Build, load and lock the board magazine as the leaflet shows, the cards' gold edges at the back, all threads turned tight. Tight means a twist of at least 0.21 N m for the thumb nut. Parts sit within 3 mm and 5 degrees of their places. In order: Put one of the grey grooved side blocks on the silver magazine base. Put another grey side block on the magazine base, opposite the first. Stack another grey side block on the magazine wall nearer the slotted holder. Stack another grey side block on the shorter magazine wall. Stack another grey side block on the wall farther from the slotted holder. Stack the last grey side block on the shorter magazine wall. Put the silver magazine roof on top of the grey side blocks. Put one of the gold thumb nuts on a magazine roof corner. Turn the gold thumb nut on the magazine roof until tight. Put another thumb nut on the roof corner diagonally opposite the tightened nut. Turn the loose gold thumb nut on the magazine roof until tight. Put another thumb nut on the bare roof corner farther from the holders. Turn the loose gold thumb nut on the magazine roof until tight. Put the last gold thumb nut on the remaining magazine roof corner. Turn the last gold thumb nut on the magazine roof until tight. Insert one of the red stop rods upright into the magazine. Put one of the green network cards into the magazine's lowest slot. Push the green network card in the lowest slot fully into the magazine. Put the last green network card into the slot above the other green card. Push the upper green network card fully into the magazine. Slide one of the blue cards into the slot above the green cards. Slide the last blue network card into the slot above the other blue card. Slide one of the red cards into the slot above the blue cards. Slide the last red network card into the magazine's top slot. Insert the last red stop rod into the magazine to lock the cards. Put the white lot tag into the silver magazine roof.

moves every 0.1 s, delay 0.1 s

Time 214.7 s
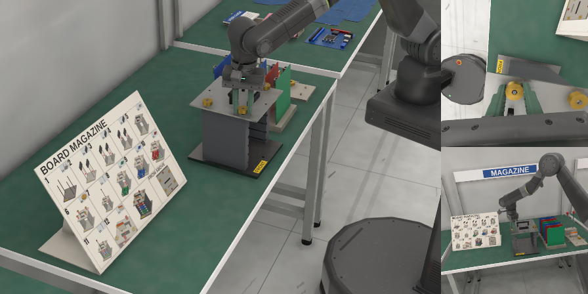C533 R516725633500600500402500519027e592615655

hold
R501498501500500500510
hold
R501498500500496500500
R501498500500476500500
R501499500500455500500
R501500501500446500500
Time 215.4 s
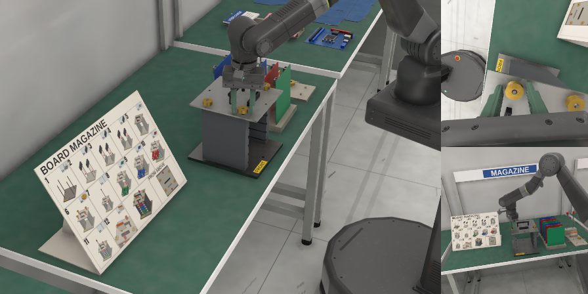C533 R516724633499600500400499503037e592615655

R501500501500445500500
R501500501500444500500
R501499500500444500500
R501499500501444500500
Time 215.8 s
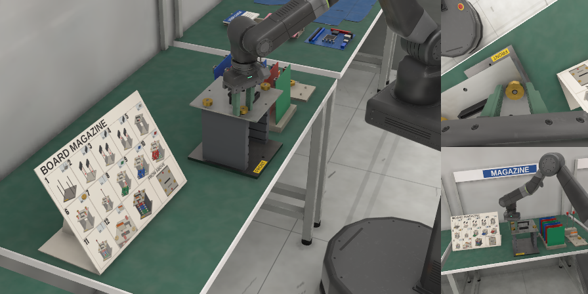C533 R516724634499600500431499428037e592615655

R501499500501444500500
R501500501500444500500
R501499501500444500500
R501499501500444500500
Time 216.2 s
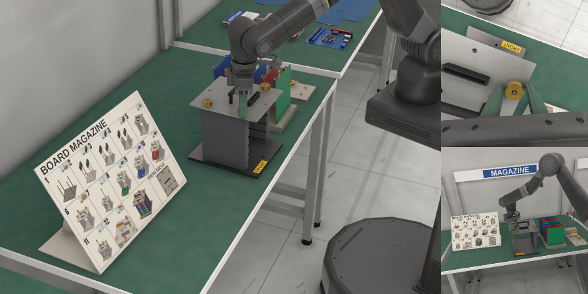C533 R516724633500600500510500400037e592615655

R501499500500444500500
R501500500500444500500
R501499500501444500500
R501499501501445500500
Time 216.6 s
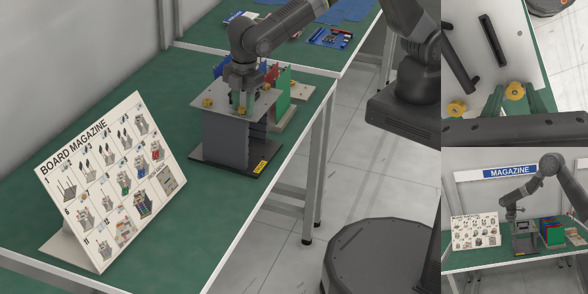C533 R516724633500600500582500442037e592615655

R501499501500445500500
R501499501500444500500
R501499501500444500500
R501500500500444500500
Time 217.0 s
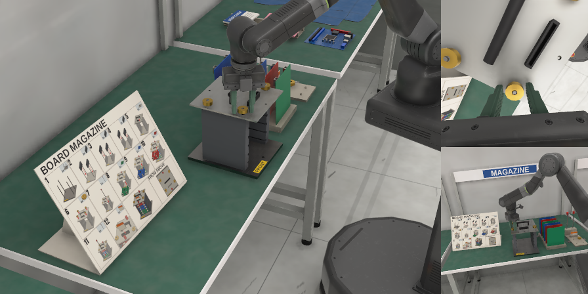C533 R516724633500600500597500523037e592615655

R501500500500444500500
R501499500500444500500
R501499501500448501486
R501499501500468501500
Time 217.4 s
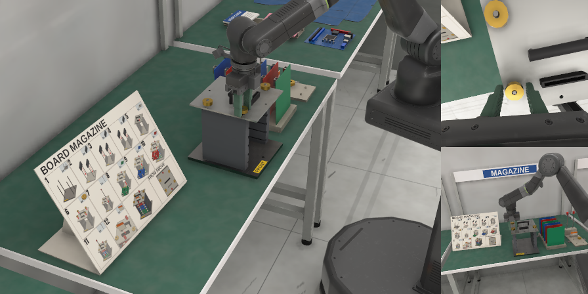C533 R516724633500600500546500589037e591615654

R501499501500493500500
R501499500500523500500
R501499500500547500500
R501499501499557500500
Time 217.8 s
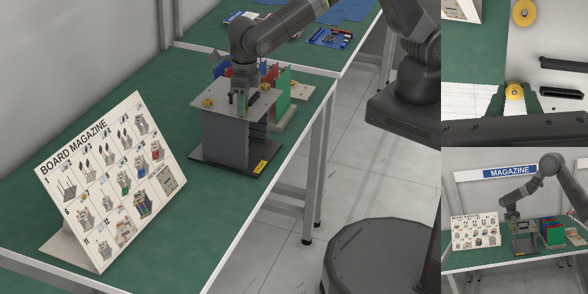C533 R516724633499600500534500594027e592615655

R501499501499559500500
R501499501500559500495
R501499501500559500500
R501499501500559500500
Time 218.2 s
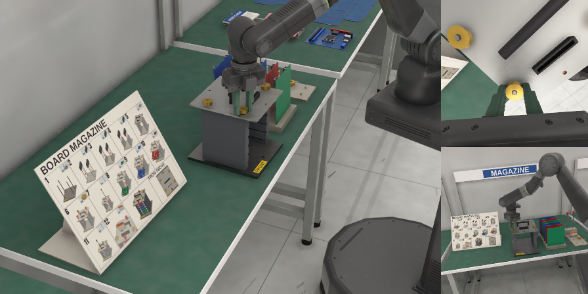C533 R516724633500600500594500533027e592615655

R501499501500559500500
R501499501500559500500
R501499501500559500500
R501499501499558500500
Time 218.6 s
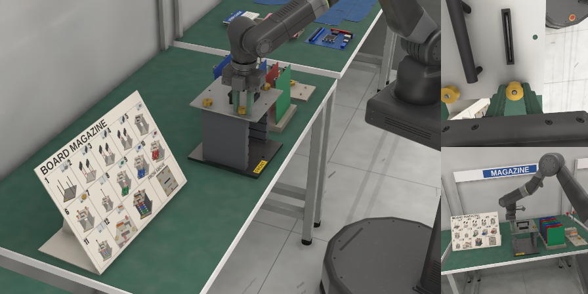C533 R516724633500600500584500446027e592615655

R501499501499558500500
R501499501500559500500
R501499501500559500500
R501499501500559500500
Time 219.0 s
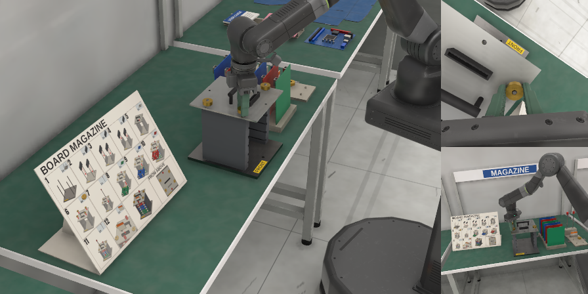C533 R516724633500600500511500401027e592615655

R501499501500559500500
R501499501500559501500
R501499501500559501500
R501499501499559500500
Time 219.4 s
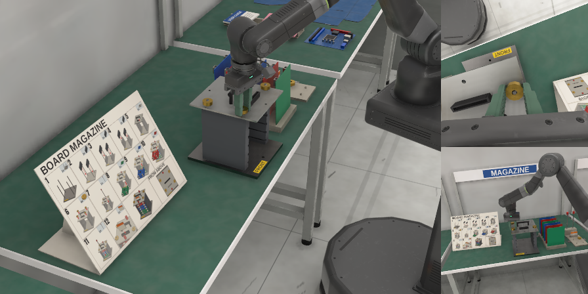C533 R516725633500600500429500430027e592615654

R501499501499559500500
R501499501500559501500
R501498501500554501500
R501498501500534500500
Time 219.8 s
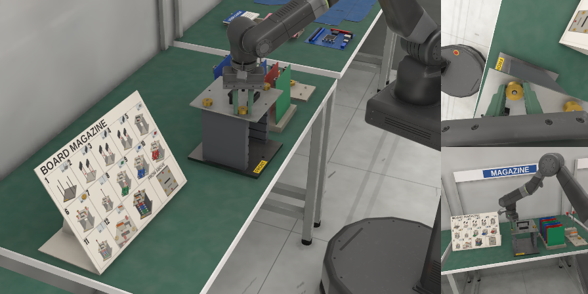C533 R516725633500600500401500512027e591615655

hold
hold
hold
R501498501500500500510
R501498501500496500500
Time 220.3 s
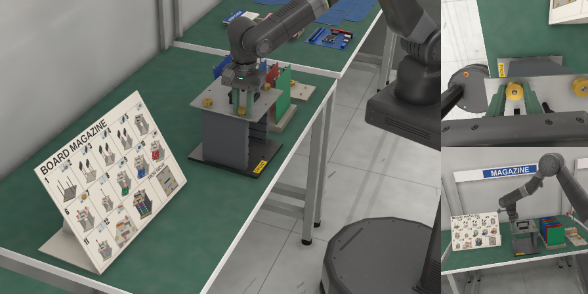C533 R516725633500600500409500541027e592615655

R501498501500476500500
R501498501500455500500
R501498501500446500500
R501500501500444500500
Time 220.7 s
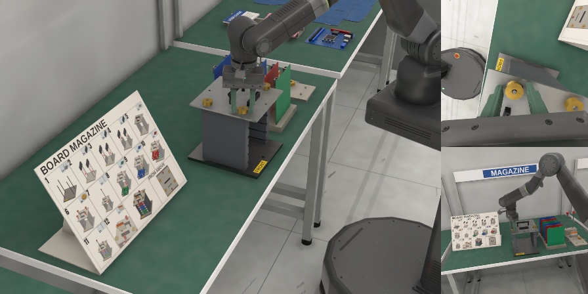C533 R516724633500600500400500496037e592615655

R501500500500444500500
R501500500500444500500
R501499500500444500500
R501499501500444500500
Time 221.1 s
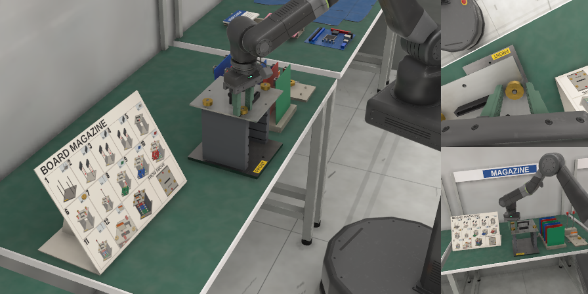C533 R516724633500600500437500422037e592615655

R501499501500444500500
R501500501501444500500
R501500500501444501500
R501499500500444500500
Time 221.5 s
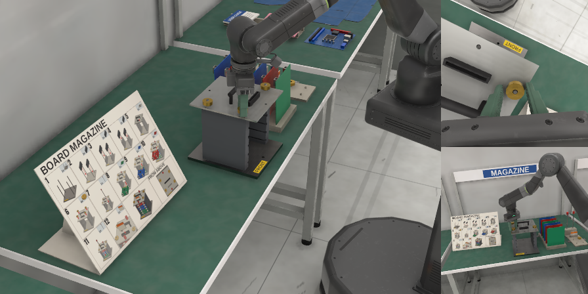C533 R516724633500600500518500402037e591615655

R501498501500444500500
R501499501500445500500
R501500500500445500500
R501500500500444500500
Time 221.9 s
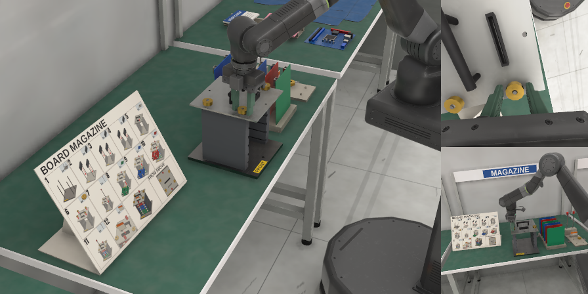C533 R516724633500600500586500449037e592615655

R501499501500444500500
R501499501500444500500
R501499500500444501500
R501499500500444501500
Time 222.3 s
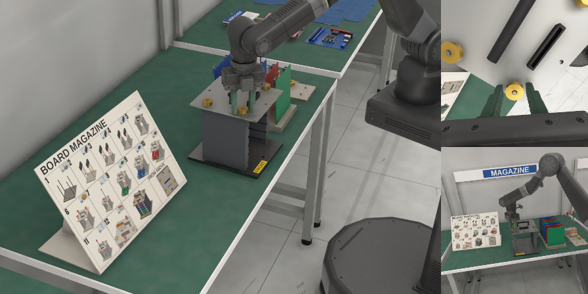C533 R516724633500600500595500532037e591615655

R501499501501444500500
R501499501501448500486
R501500500500468500500
R501499500500493500500
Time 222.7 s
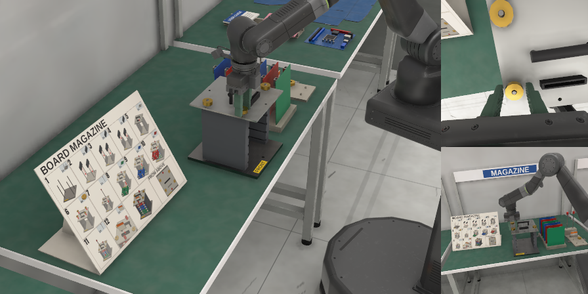C533 R516724633500600500545500589037e592615655

R501499501500524500500
R501499501499547500500
R501499501500557500500
R501499501500559500494
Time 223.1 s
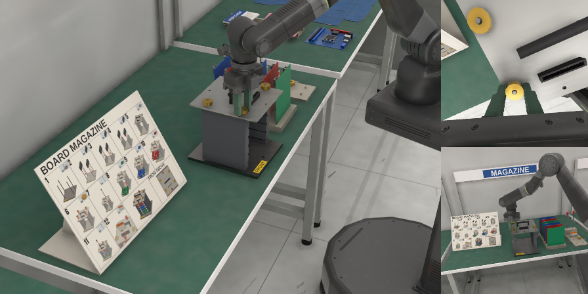C533 R516724633500600500579500562029e591615655

R501499501500559501500
R501499501500559501500
R501499501500559500500
R501499501499558500500
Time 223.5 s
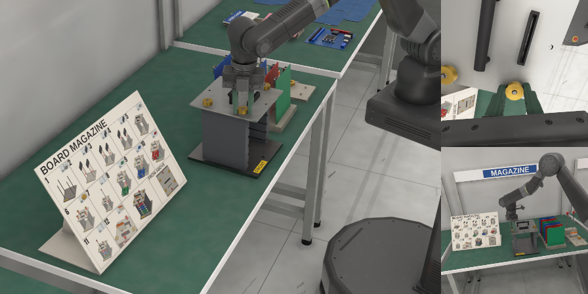C533 R516724633500600500597501476028e592615655

R501499501499558500500
R501499501500559500500
R501499501500559500500
R500499501500559500500
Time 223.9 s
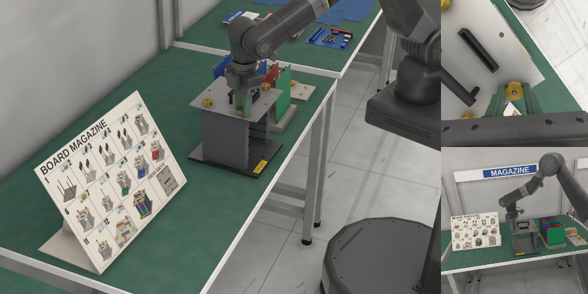C533 R516724633500600500542500409028e592615655

R500499501500559500500
R500499501500559500500
R501499501499559500500
R501499501499559500500
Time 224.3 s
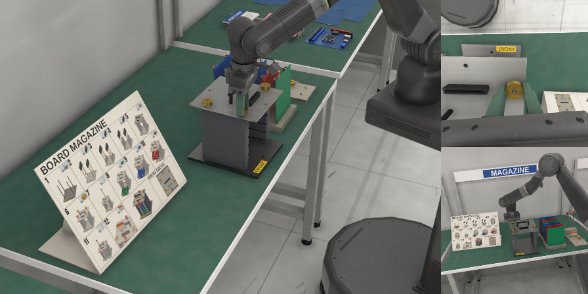C533 R516725633500600500455500411027e591615654

R501499501500559501500
R501498501500559501500
R501498501499558500500
R501498501499558500500
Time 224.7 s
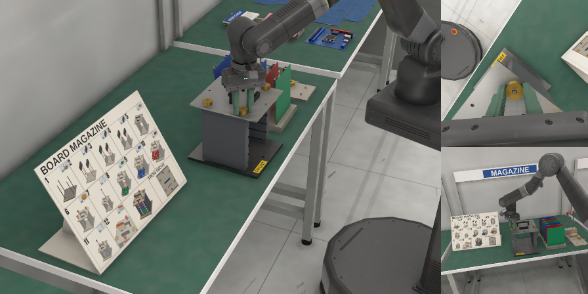C533 R516725633500600500402500480027e591615655

R501498501500559501500
R501498501500555501500
R501498501500534500500
R501498501500512500500
